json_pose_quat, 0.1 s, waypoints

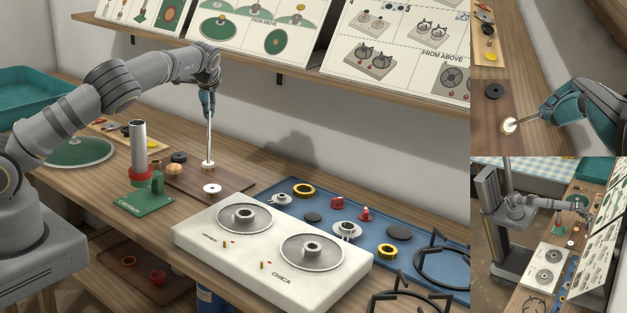R 649 43 1001, 0 0 -100, 81 59 0, 0, tips 14 34 103, 17 40 104, 3 49 106. Base. Camera -252 -895 1499, 66 61 -43, 69 -73 2
{"arm": {"position": [0.649, 0.043, 1.001], "rotation": [0.003, 0.452, 0.892, 0.000], "gripper": 0.000, "thumb": [0.014, 0.034, 0.103], "index": [0.017, 0.040, 0.104], "middle": [0.003, 0.049, 0.106]}, "base": [0.000, 0.000, 0.000]}

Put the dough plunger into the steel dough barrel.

{"arm": {"position": [0.649, 0.043, 1.016], "rotation": [-0.003, 0.452, 0.892, -0.003], "thumb": [0.014, 0.044, 0.100], "index": [0.017, 0.038, 0.103], "middle": [0.004, 0.042, 0.102]}}
